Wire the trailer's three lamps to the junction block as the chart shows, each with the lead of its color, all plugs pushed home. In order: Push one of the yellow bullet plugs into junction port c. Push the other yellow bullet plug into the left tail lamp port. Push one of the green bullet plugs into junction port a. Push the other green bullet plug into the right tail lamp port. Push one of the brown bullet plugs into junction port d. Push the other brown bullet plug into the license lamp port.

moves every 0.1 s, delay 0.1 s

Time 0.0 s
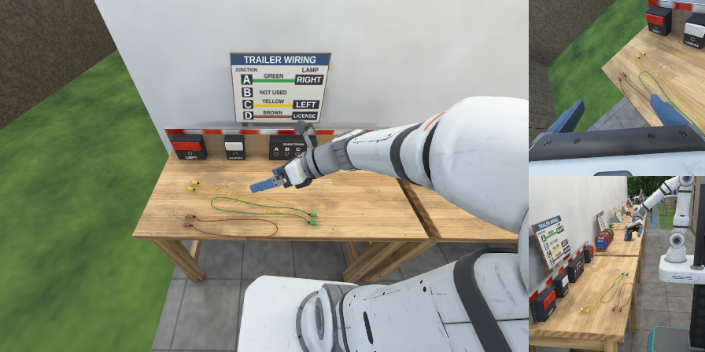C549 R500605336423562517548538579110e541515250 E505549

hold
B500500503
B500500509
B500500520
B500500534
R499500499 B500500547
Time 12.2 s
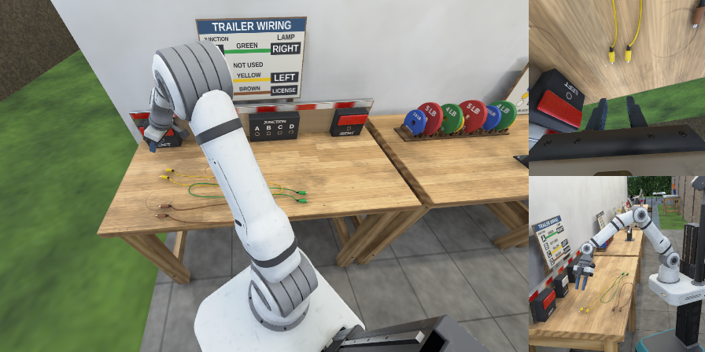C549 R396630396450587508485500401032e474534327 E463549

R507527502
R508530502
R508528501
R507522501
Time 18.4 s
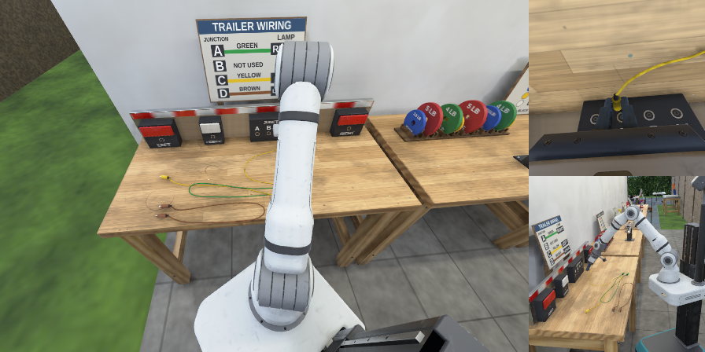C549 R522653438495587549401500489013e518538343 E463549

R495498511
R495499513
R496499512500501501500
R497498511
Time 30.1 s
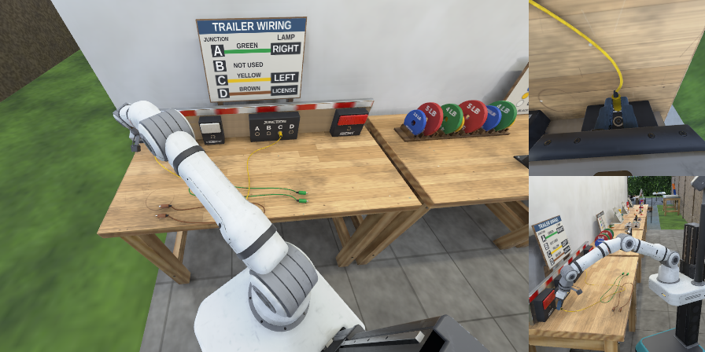C549 R380654424497595532400500490013e446574343 E463549

hold
hold
hold
R500499506
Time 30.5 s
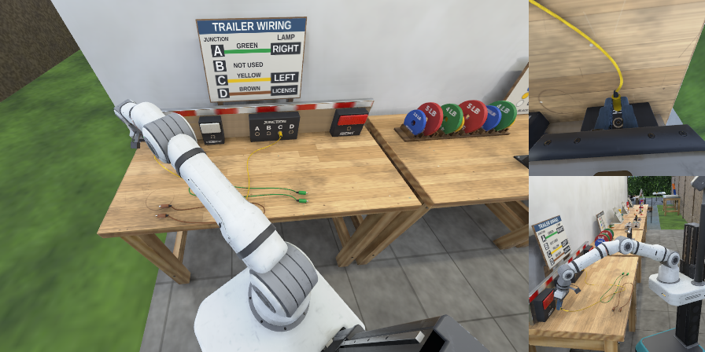C549 R380654424497596529400500490013e446575344 E463549

R500498512499500501500
R500500515
R500500514
R499499512
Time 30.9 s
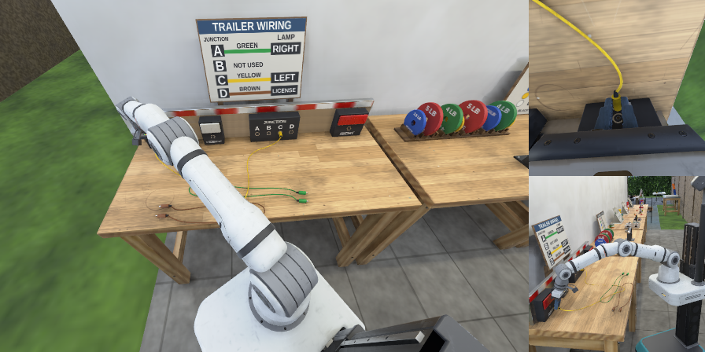C549 R380653428497596528400499490013e445580346 E463549

R499499510
R499500510
R499500511501499500500
R498501513
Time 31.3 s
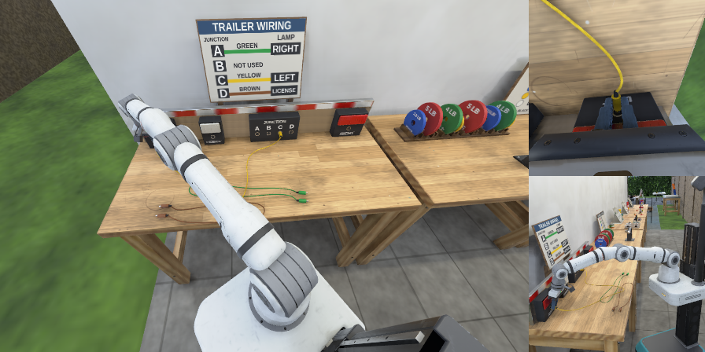C549 R379653433497596527401500490013e444590350 E463549

R499501513
R499501511
hold
hold
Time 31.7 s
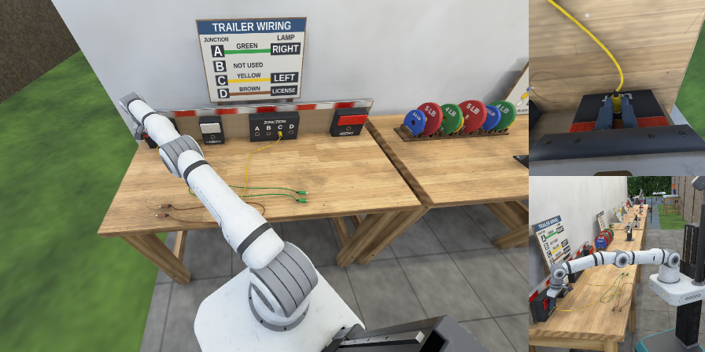C549 R379653435497597526401500489013e444597352 E463549

hold
R499501506
R500501502503500501514
R500501501502500501513
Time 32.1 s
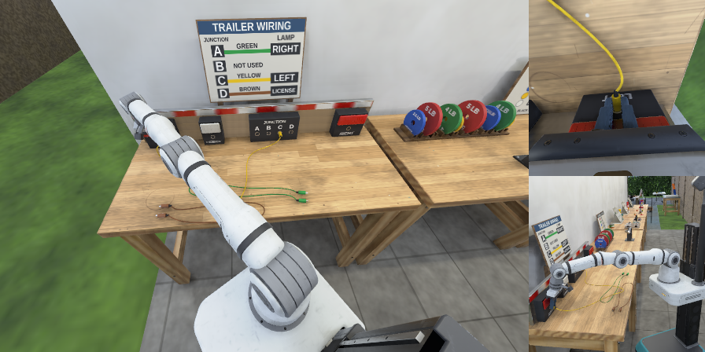C549 R379653435497596526401500489013e444595352 E463549

hold
hold
R500499500502500500500
R500499499507500500500
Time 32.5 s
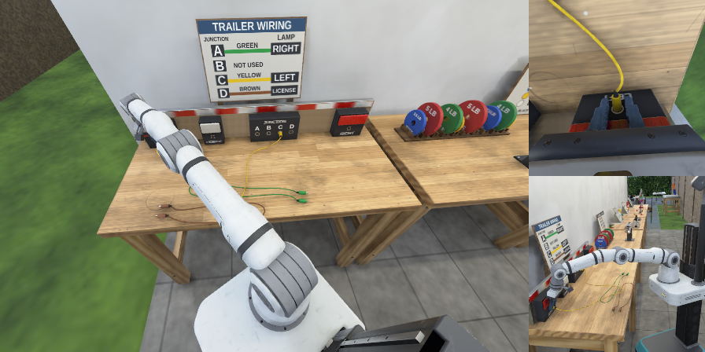C549 R379653434496596528401499489026e445590350 E463549

R500499497512501501500
R500498496514500502500
R500499497513500502500
R500499499508500501500
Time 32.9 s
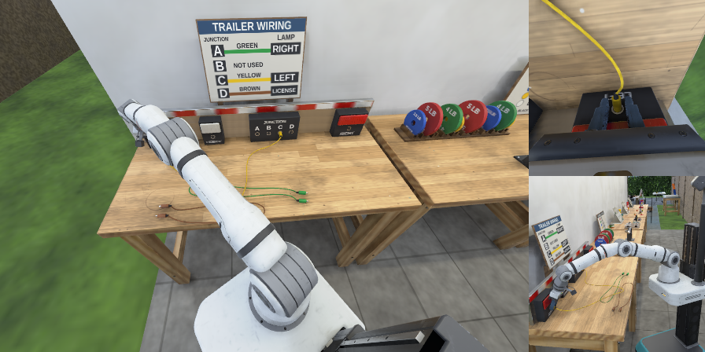C549 R379653433495590544401499489026e446575344 E463549

R500499499
hold
hold
R500500500500500500474
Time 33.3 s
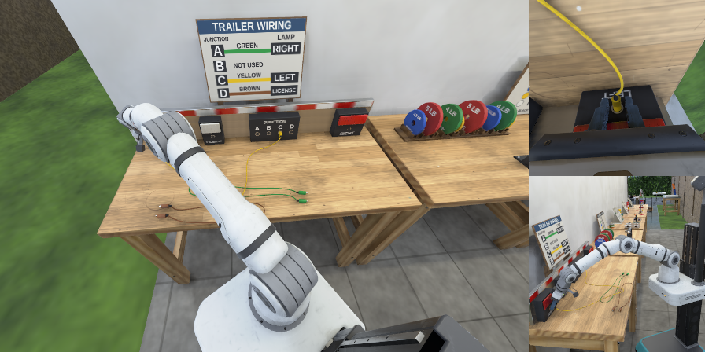C549 R379653433494588548401499490026e446573343 E463549

hold
hold
hold
hold
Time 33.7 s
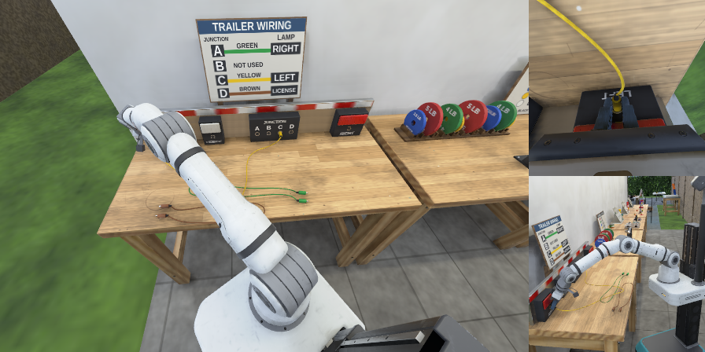C549 R379653433494588548401499490013e446573343 E463549

hold
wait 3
R500500502
R499500504
R499500507500500500500
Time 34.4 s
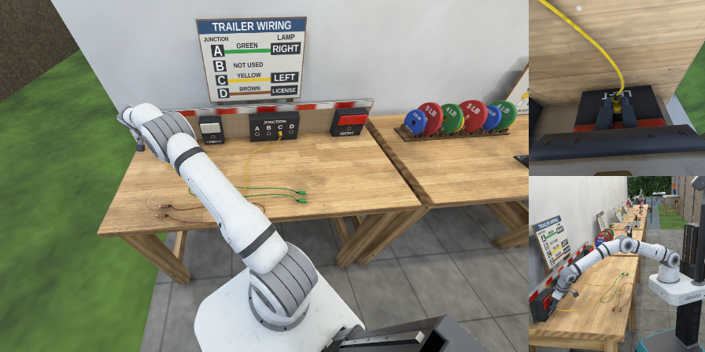C549 R379653433495588547401499490013e446574343 E463549

R499500509500500500500
R499500510
hold
hold
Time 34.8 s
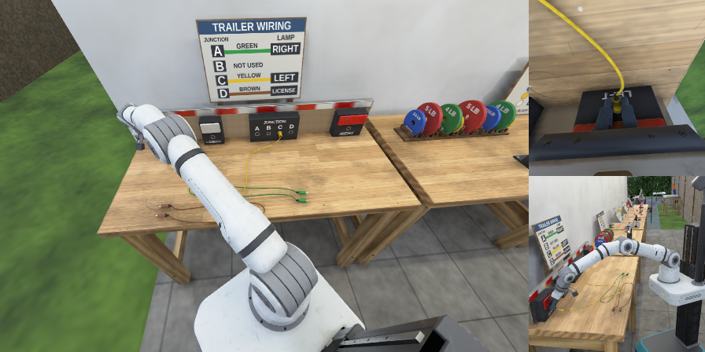C549 R379653434496589545401500490013e445576345 E463549

R499501504
R500501499
R500501498
hold
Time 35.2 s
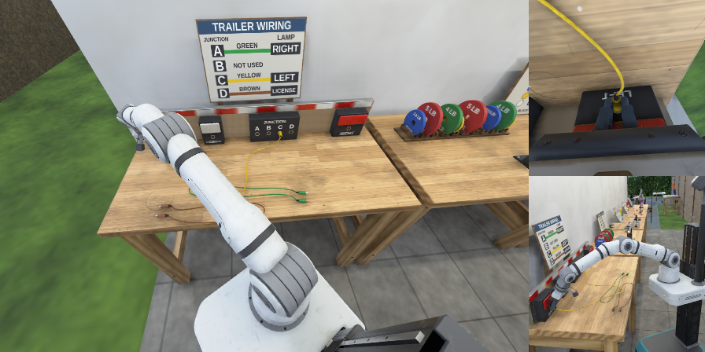C549 R379653433495588547401500490013e446574343 E463549

hold
R500500499499500500519
R500500500
hold
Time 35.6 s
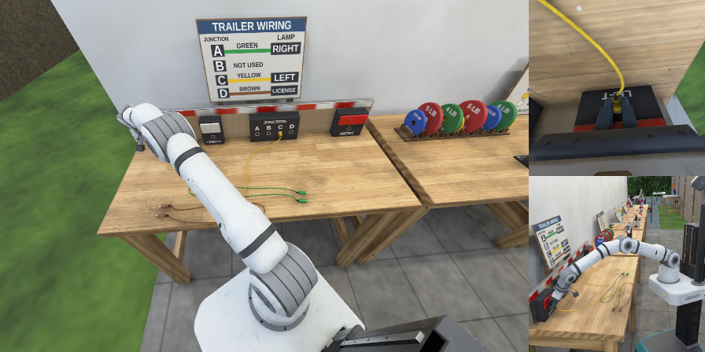C549 R379653433495588547401500490013e446574343 E463549

hold
R500500501
hold
hold
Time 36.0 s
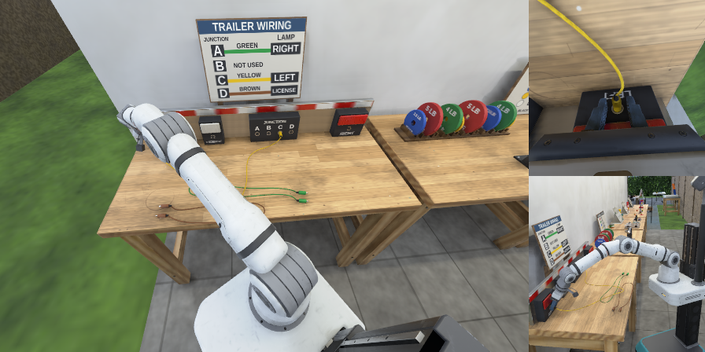C549 R379653433495588547401500490032e446574343 E463549

hold
R502491492
R506484483
R519479474500505500500
R533481471500510500500
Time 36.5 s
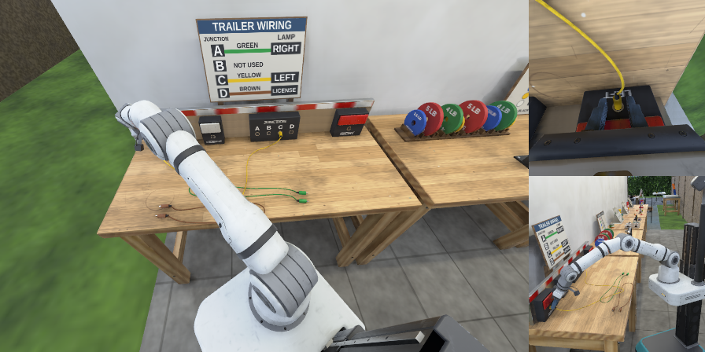C549 R380650430495588547401499490032e447569341 E463549

R547488473500515500500
R558495477500518500500
R563499479499519500500
R563499479499519499500
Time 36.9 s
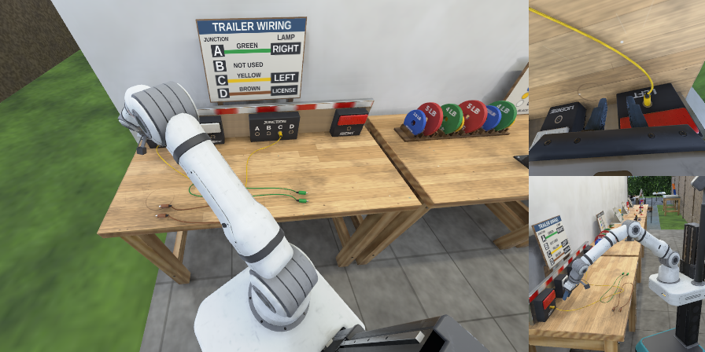C549 R399645419504588548400499509032e456551333 E463549

R563499478499521499500
R563500478499522500500
R563500478499523500500
R564500478499523499500
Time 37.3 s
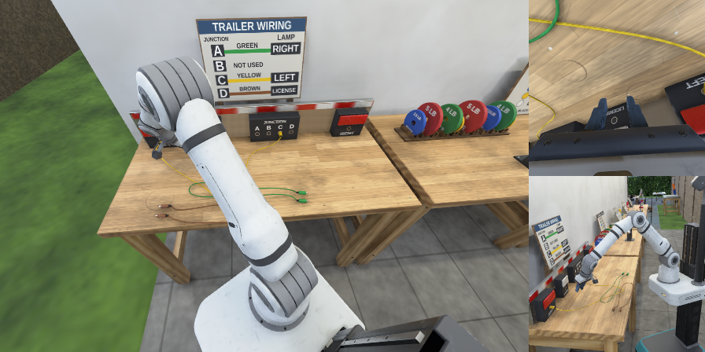C549 R425644410517588544407499538032e467539327 E463549

R563501478499522499500
R563502478500521500500
R563503478500521500500
R562503477499520499500
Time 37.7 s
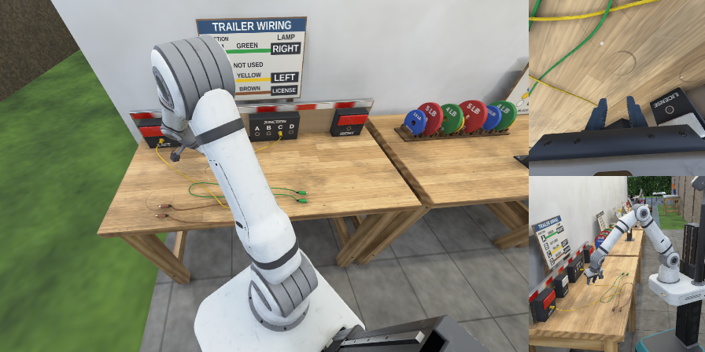C549 R452645400530588536424499565032e477531323 E463549

R562503478499520499500
R562504478499519500500
R562504477500518500500
R561504477500518499500
